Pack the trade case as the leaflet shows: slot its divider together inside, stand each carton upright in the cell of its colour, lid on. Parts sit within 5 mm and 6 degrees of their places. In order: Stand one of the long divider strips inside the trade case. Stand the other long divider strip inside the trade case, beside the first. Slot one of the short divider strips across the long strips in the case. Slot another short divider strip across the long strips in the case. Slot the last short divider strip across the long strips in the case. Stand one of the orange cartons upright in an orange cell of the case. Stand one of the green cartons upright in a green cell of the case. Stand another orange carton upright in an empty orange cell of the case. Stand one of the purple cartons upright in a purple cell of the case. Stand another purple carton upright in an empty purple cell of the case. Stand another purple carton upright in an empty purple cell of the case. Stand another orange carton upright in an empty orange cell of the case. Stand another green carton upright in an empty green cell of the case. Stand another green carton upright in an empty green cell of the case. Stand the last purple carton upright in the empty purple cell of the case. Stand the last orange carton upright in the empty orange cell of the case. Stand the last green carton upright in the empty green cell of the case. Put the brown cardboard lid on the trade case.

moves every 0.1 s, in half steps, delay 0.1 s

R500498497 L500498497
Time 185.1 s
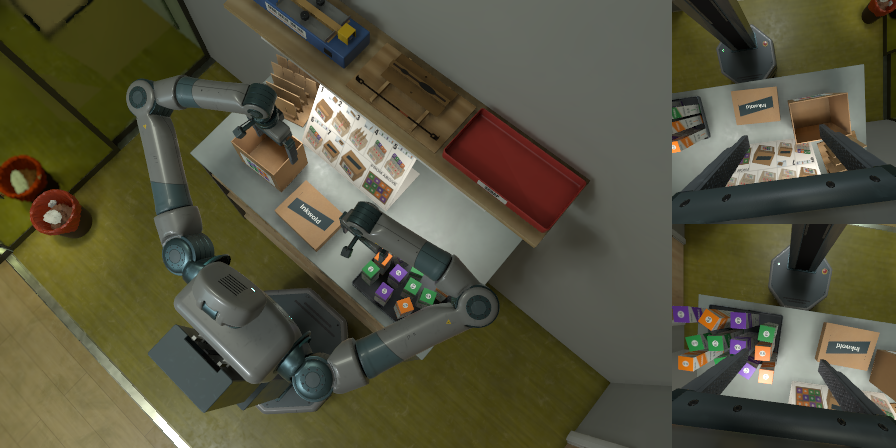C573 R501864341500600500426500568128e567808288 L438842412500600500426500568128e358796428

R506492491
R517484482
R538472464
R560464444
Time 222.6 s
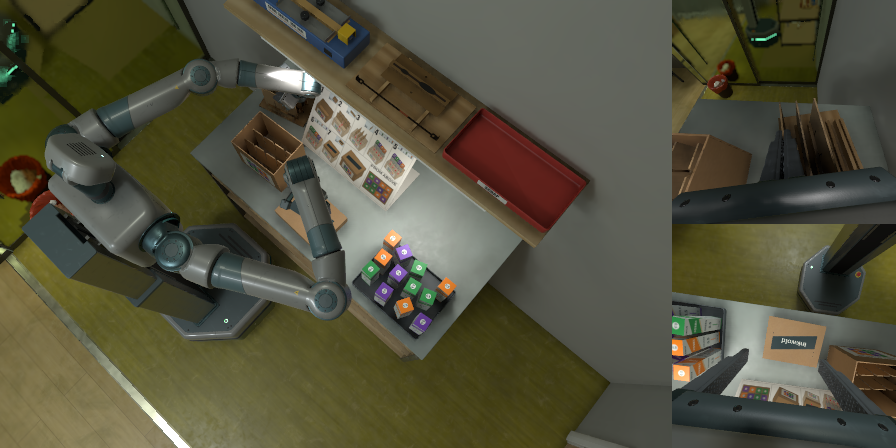C573 R461870376500600500427500568128e477820295 L425902491446578531549500587002e379827465

L493448488500510500500e500458503
L490462477500518500500
L489478463500532500500
L489488453500542500500
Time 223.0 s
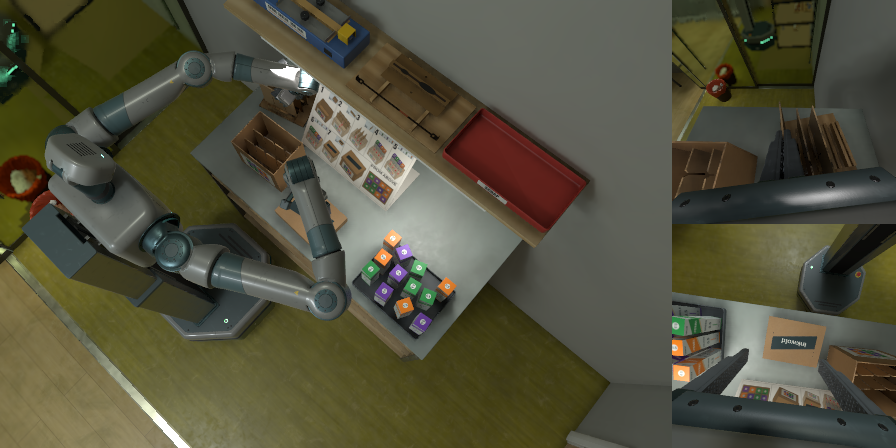C573 R461870376500600500427500568128e477820295 L425893489447578534554500584002e377818467

L494488449498550501500
L499482453498550501500
L506466462498548501500
L510450474500546500500e489446499
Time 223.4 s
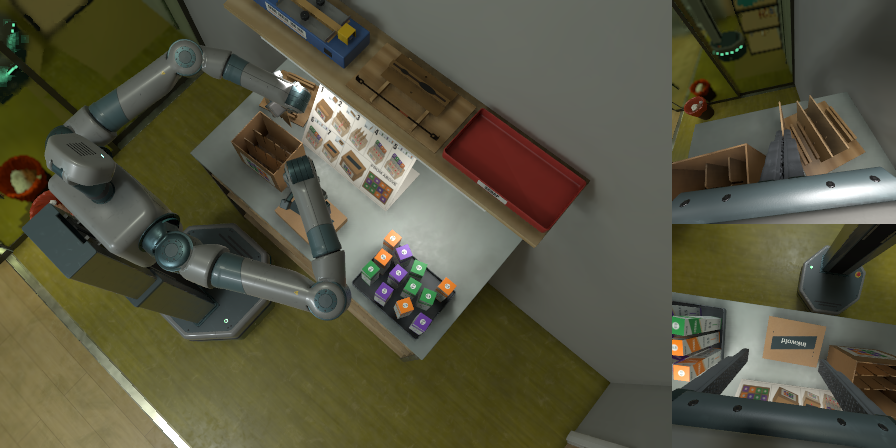C573 R460870376500600500427500568128e477820295 L424891481459578548576500565002e374810470

L520426487500544500500e485436497
L526404495500544500500e481426495
L529386498497542500500e476424495
L526380498500542500500e470424498
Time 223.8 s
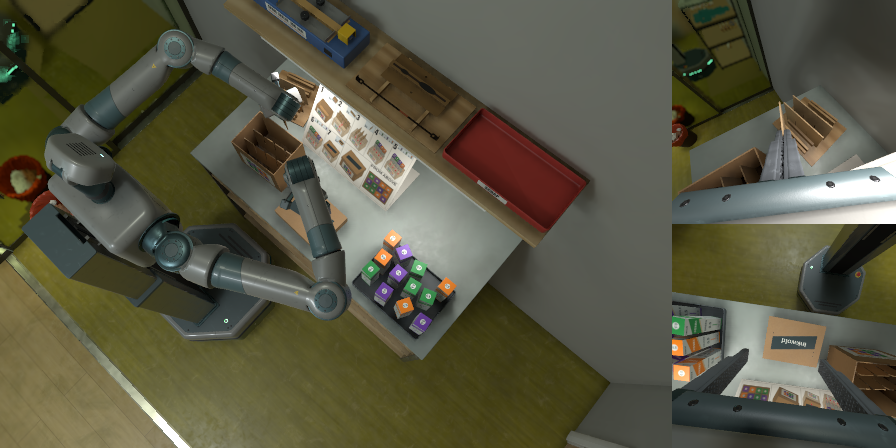C573 R461870376500600500427500568128e477820295 L428879478474578558591500540002e371798470

L517386487500542500500e468426497
L508398471500544500500e466430498
L495416448500546500500e463436501
L483432432500548500500e461442502
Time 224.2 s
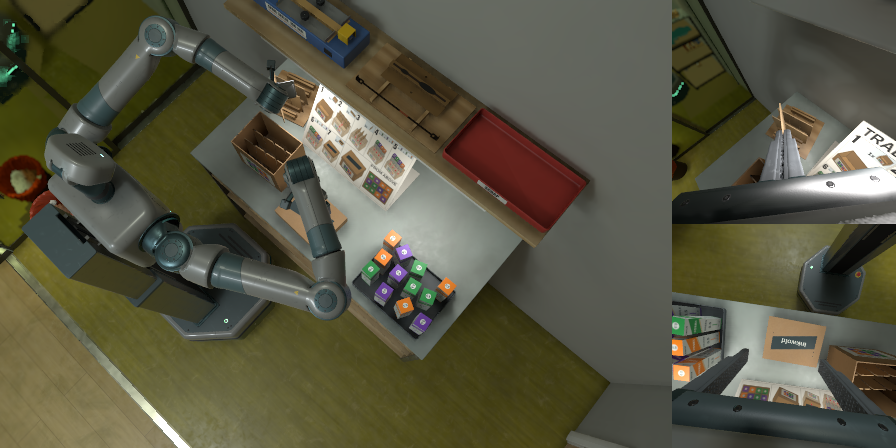C573 R461870376500600500427500568128e477820295 L432859475491578562599500514002e365783470

L473452415500552500500e464450502
L465468406500552500500e468458502
L461490396498552501500e477470500
L459510398498550501500
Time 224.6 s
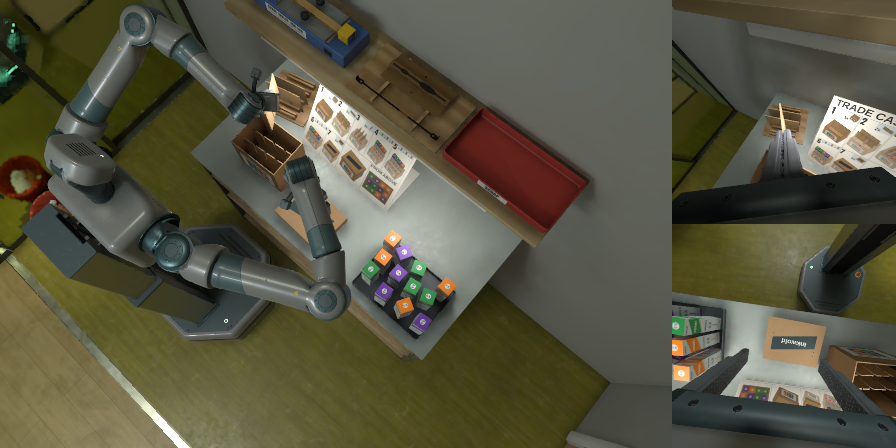C573 R460870376500600500427500568128e477820295 L429849461512577562598500482002e357773471

L463536410498544501500
L468554426498536501500
L478558451498524501500
L488546474500514500500
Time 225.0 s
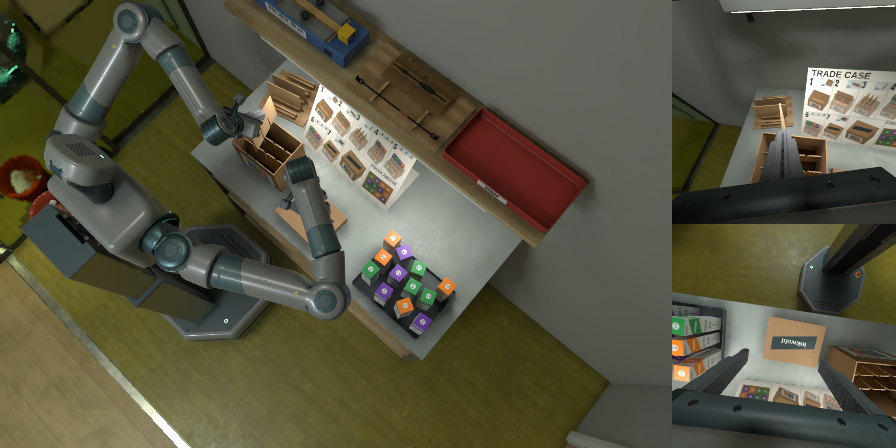C573 R460870376500600500427500568128e477820295 L423854444529578556589500455002e356771470

L493528490
L495512496
hold
hold
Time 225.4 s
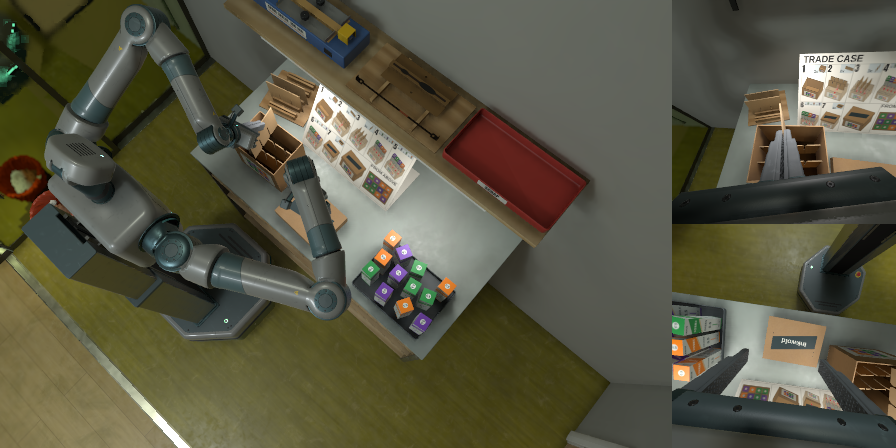C573 R461870376500600500427500568128e477820295 L421860441532578554586500449002e358774471

hold
hold
hold
L498498501
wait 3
L496508501498500501500
L496520501
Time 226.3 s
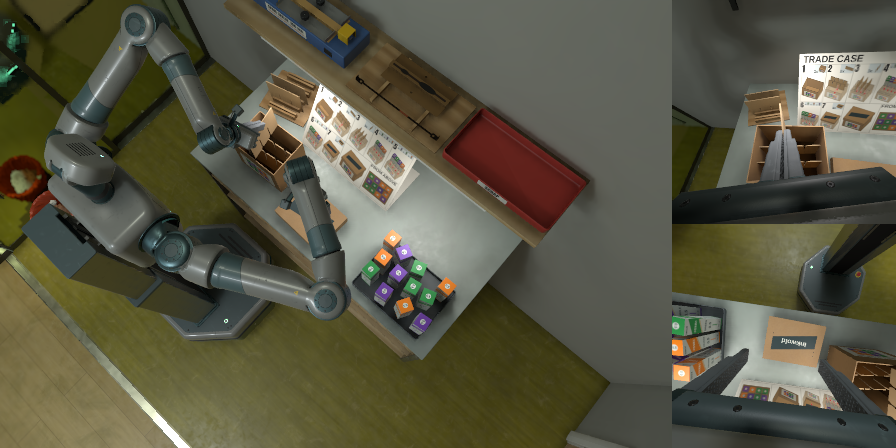C573 R461870376500600500427500568128e477820295 L422860441532578554586500449002e358774471

L496530501497510500500
L497536500499520498500
L496536498500526500500
L496534498500524500500
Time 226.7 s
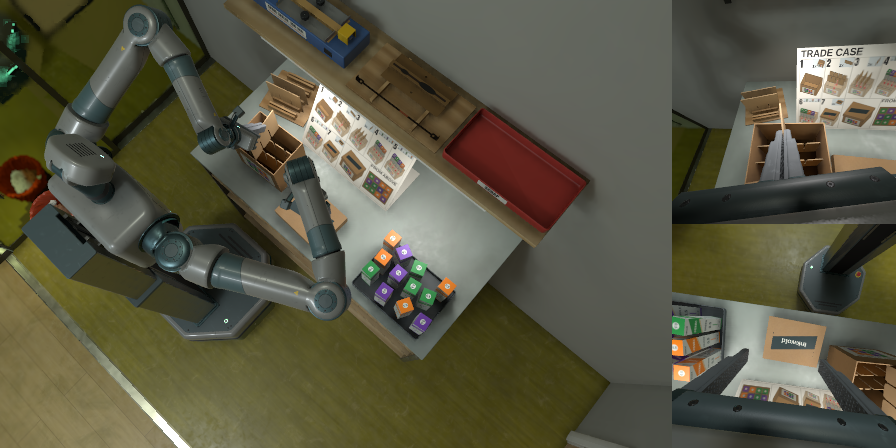C573 R461870376500600500427500568128e477820295 L422865441535578552583500445002e359778473

L496530498498516501500
L499526498
hold
L497506500
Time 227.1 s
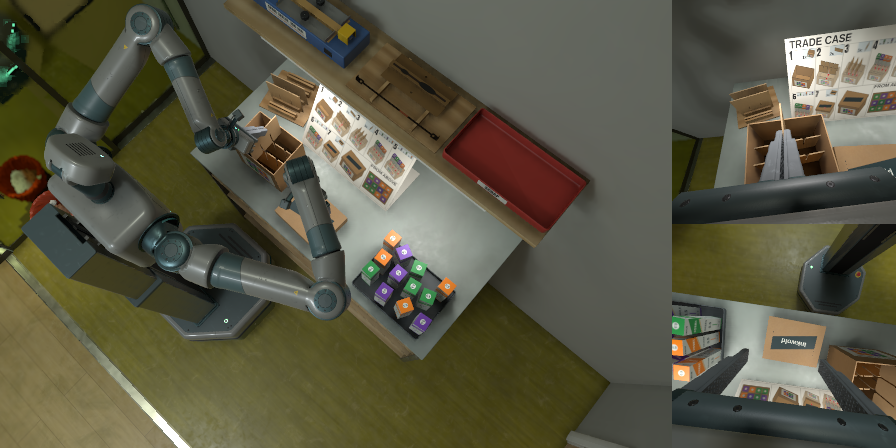C573 R460870376500600500427500568128e477820295 L421871441540579547577500436002e358781476

hold
hold
hold
hold
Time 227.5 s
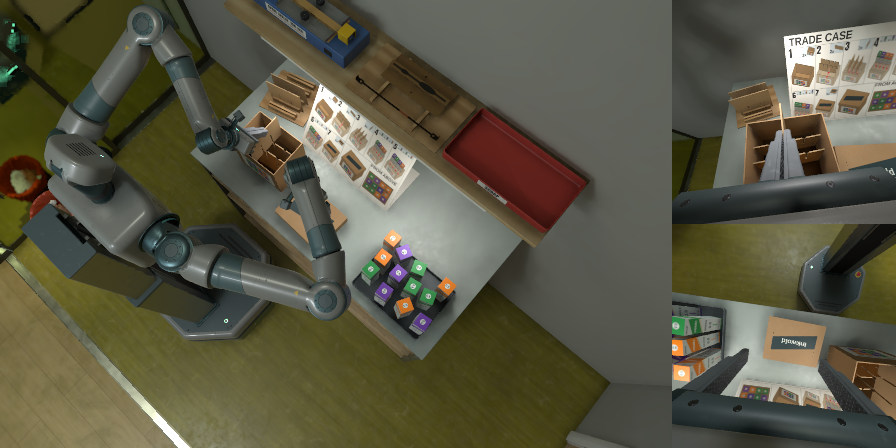C573 R461870376500600500427500568128e477820295 L421872441540579547577500436002e358782476

hold
L499504498502502499500
L499512498
L497522500
L497530500
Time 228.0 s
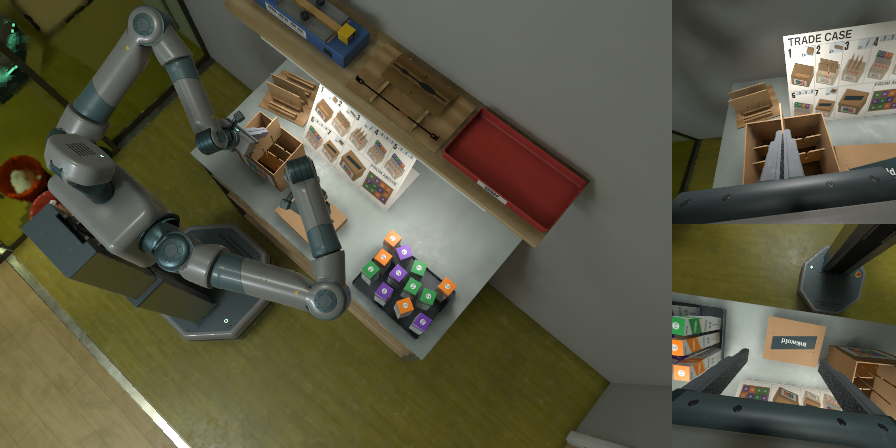C573 R461870376500600500427500568128e477820295 L422873441540578547576500435002e359783476

L497544500
L497554500
L497554500
L498546501
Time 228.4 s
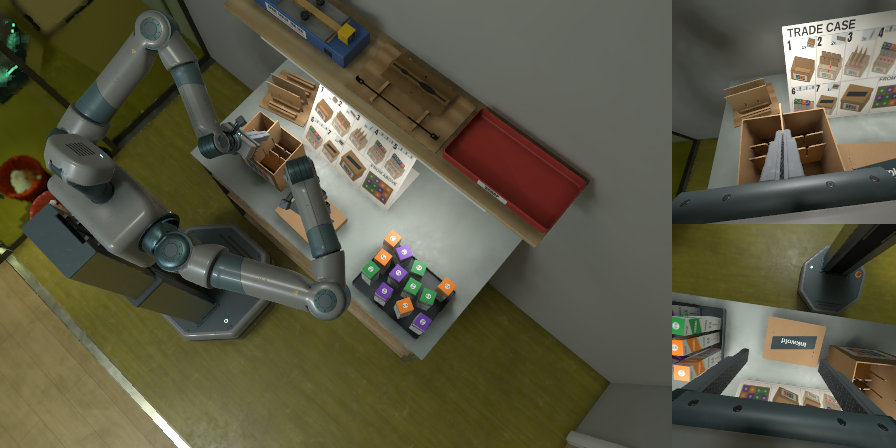C573 R460870376500600500427500568128e477820295 L422880441540578548576500435002e362788476

L497528502
L496514501
hold
hold
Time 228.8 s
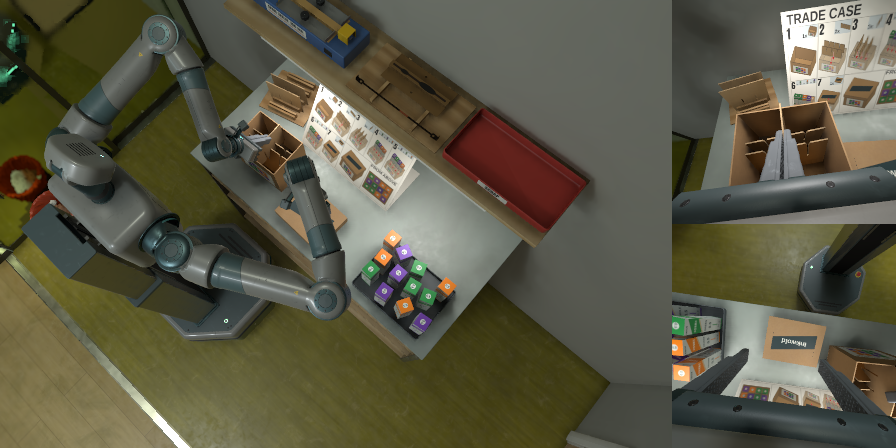C573 R461870376500600500427500568128e477820295 L422886441541578548576500435002e364792476

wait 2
L497504500
L497508500
L497512500
L497514500
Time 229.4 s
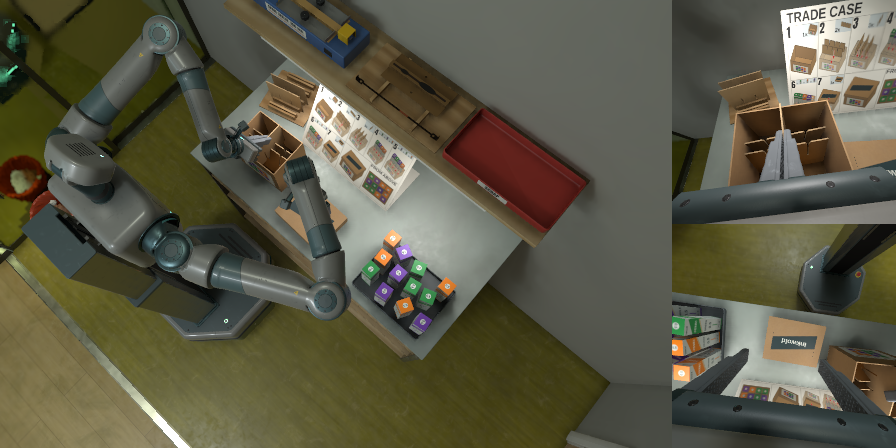C573 R461870376500600500427500568128e477820295 L422887441540578548576500435002e364793476

L497514500
L497514500
L497514500
L497498500500500500500
